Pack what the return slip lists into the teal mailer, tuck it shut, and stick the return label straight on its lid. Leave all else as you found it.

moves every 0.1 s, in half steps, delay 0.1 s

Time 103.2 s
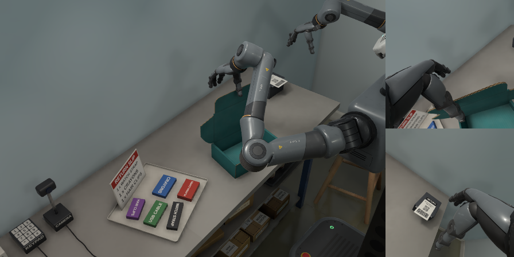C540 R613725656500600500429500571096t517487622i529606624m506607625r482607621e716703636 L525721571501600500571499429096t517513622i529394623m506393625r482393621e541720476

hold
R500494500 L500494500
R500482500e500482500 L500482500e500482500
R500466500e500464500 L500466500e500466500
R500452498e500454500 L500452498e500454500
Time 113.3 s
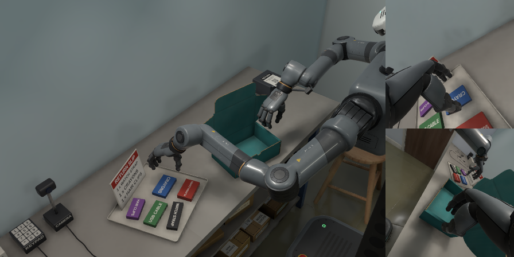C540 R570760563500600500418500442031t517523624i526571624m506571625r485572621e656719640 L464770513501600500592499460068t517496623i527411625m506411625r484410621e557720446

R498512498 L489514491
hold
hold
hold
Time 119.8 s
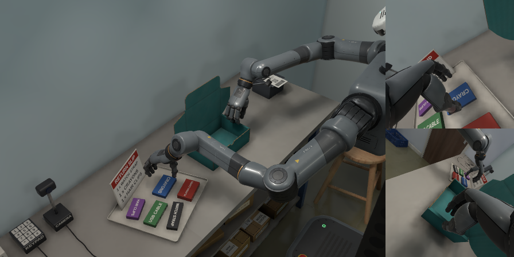C540 R538766580499600500440499420025t517526624i525567625m506567625r486567621e636713631 L461773511500600500592500461068t517496623i527411625m506411625r484410621e556722448

hold
hold
hold
L500528494
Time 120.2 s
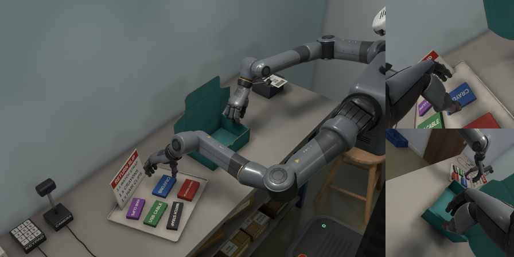C540 R538765580499600499440499420025t517526624i525567625m506567625r486567621e635713631 L461774511500600500592500461068t517496623i527411625m506411625r484410621e556722448

L497556490498500500500
L498564492
L498552496
L500536500
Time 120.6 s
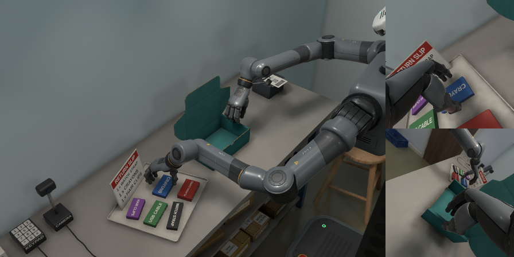C540 R538765580499600499440499420025t517526624i525567625m506567625r486567621e635713631 L461784509500600499592499461068t517496623i527411625m506411625r484410621e557726449

L502522500
hold
L500504498
hold
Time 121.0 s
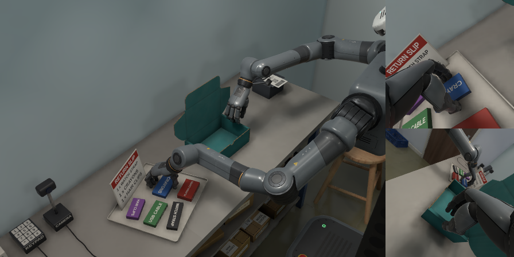C540 R538765580499600499440499420025t517526624i525567625m506567625r486567621e635713631 L461788509500600499592500461068t517496623i527411625m506411625r484410621e557728451

Lt500494500i500504500m500505500r500505500
hold
Li500504500m500505500r500505500
Lt500501500i500504500m500505500r500505500
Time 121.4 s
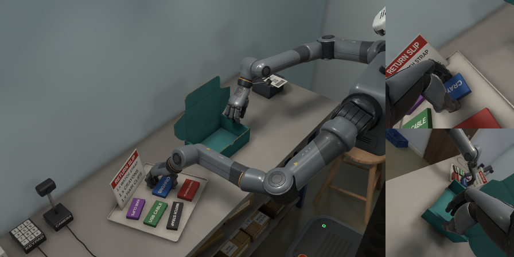C540 R538765580499600499440499420025t517526624i525567625m506567625r486567621e635713631 L461788509500600499592500461061t517491623i527415625m506414625r484414621e557728451

Lt500501500i500504500m500505500r500505500
Li500505500m500505500r500505500
Li500505500m500505500r500505500
Li500505500m500505500r500505500
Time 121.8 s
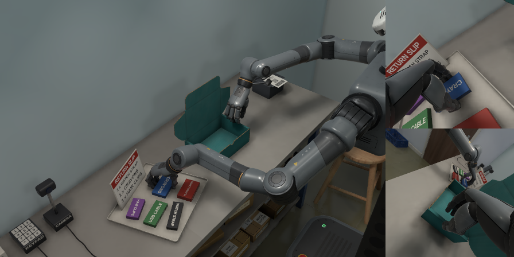C540 R538765580499600499440499420025t517526624i525567625m506567625r486567621e635713631 L461788509500600499592500461057t517492623i527418625m506419625r484419621e557728451

Li500505500m500499500r500505500
Li500505500m500498500r500501500
Lt500498500i500501500m500501500
Lt500493500i500502499m500503499r500501500
Lt500489500i500504499m500504499
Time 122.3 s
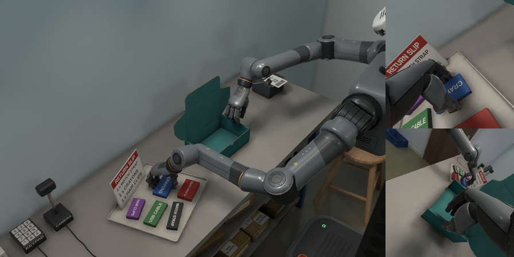C540 R538765580499600499440499420025t517526624i525567625m506567625r486567621e635713631 L461788509500600499592500461056t517494623i526422625m506420625r485423621e557728451

Lt500487499i500506499m500504499
Lt500488500m500503500r500502499
Li499507500m500504500
hold
Lr500502500
hold
R500490506500510500500t500501500i500499500m500499500 L502488500
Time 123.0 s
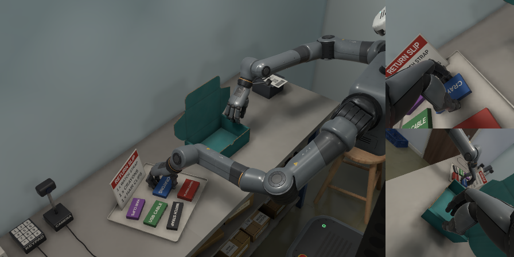C540 R538765580499600499440499420025t517526624i525567625m506567625r486567621e635713631 L461788509500600499592500461053t517492624i526423625m506423625r485423621e557728451

R501468512500530504500 L502462502
R501452516500544508500 L511442509500502502500
R503448518500548508500 L527440523500506502500
R501448518498550508500 L546450537500508500500
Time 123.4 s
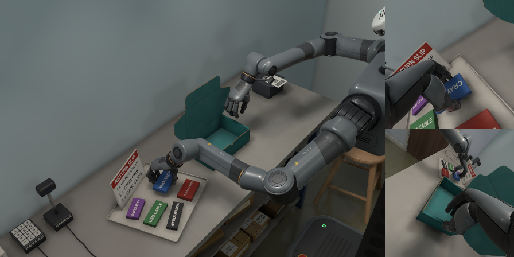C540 R538758583496600500423497437023t517527624i525566625m506566625r486567621e639711634 L462780510499600499592500460053t517492624i526423625m506423625r485423621e557725449

R499448518498550508500 L559456551500510500500
R497450518500550508500 L567462556500512498500e505484484
R497450516500548508500 L571464560500512498500e503484488
R499452516498548506500 L573464560500512500500
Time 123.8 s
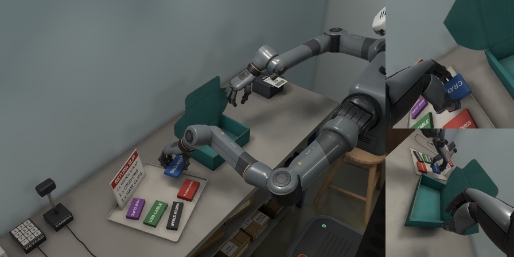C540 R537747587490600502405492469023t517527624i525566625m506566625r486567621e644708638 L475771522500600499588500453053t517492624i526423625m506423625r485423621e559722445

R499456518498550506500 L571464560500512500500
R495460518500550508500 L567466560500512500500
R493462516500548508500 L563472559500512500500
R489460521500548508500 L563480561500512498500t502488499
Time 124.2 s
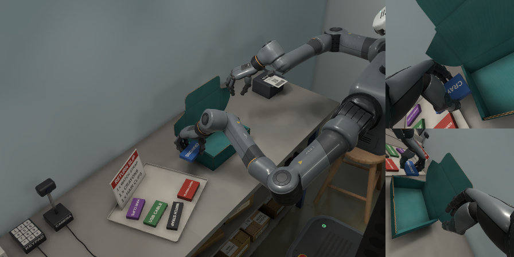C540 R536738591487599505401486505023t517527624i525566625m506566625r486567621e644707637 L490764535499600499584500445053t517492624i526423625m506423625r485423621e559721444

R483454527500550508500 L568482568500512498500
R478454533500550506500 L568488574502512500500
R474462534500548506500e463478478 L566500578502512500500
R472470534500548508500e463478476 L562510579500512498500
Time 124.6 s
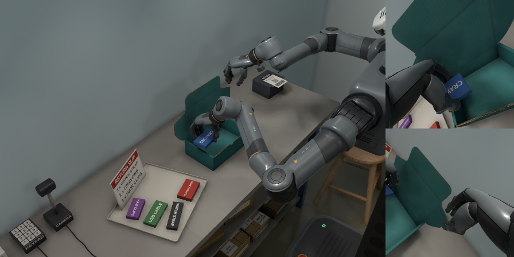C540 R532728597485598510411482541023t517527624i525566625m506566625r486567621e638705634 L505762550499600499579500438053t518492623i526423625m506423625r485423621e556724450

R470472534500548508500 L560514579500512498500
R475478527500538506500 L548510563500510500500
L522504529
L506500506t499488500
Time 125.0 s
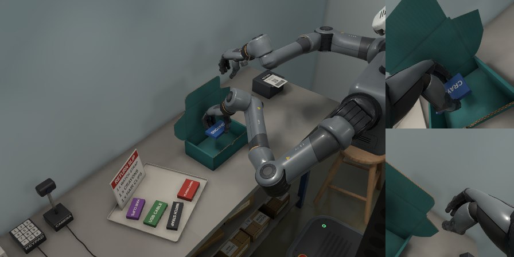C540 R527723604484598514428478566023t517527624i525566625m506566625r486567621e630702628 L516764565500600499574499432053t518492623i526423625m506423625r485423621e553730461

R502498498500500500500 L502498498
hold
hold
L500540500
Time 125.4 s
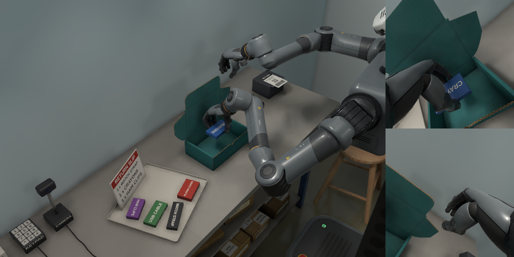C540 R527723604484598514428478566023t517527624i525566625m506566625r486567621e629701628 L516764565500600499574500432053t517492624i526423625m506423625r485423621e553731461

R502500500 L500582502
L502600502502502500500
L500592502
L502568500
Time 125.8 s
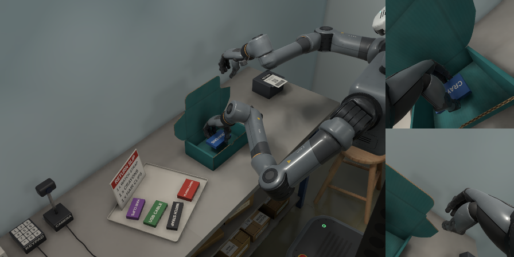C540 R527723604484598514428478566023t517527624i525566625m506566625r486567621e629701628 L516781565500600500573500432053t517492624i526423625m506423625r485423621e557736461

L502540500t501491499i500504499m500503499e506510502
L500516500t500497500i500501500m500501500r500501500
L500504500t500501500i500499500m500499500r500499500
Lt500501500i500499500m500498500r500498500
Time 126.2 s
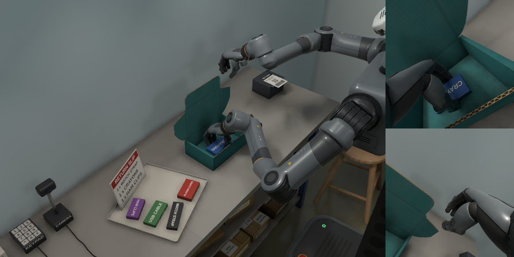C540 R527723604484598514428478566023t517527624i525566625m506566625r486567621e629702628 L516789565500600500573500432055t517493624i526422625m506422625r485423621e559739461

Lt500501500i500498500m500498500r500498500
Lt500502500i500497500m500497500r500497500
Lt500505500i501493500m500493500r499493500
Lt500504500i501491500m500492500r499491500
Lt500501500i501494500
Lt500498500
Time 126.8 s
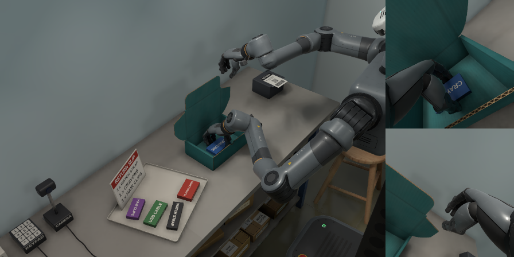C540 R527723604484598514428478566023t517527624i525566625m506566625r486567621e629702628 L516789565500600500573500432066t517497624i527415625m506415625r484415621e559739461

Lt500497500
hold
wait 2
L500454500
L500410498
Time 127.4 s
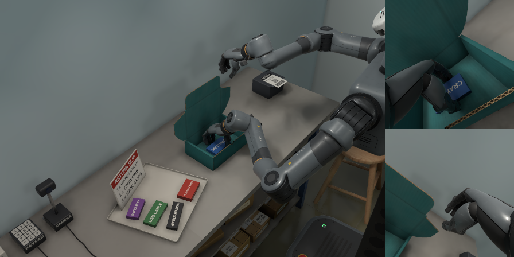C540 R527723604484598514428478566023t517527624i525566625m506566625r486567621e629702628 L516789565500600500573500432066t517495624i527412625m506412625r484412621e559739461

L496394494
L489408485500498500500t500497500i500501500m500503500r500503500
L472438466500494498500t500495500i500503500m500505500r500505500
L451466445500490498500t500495500m500504500e498464464
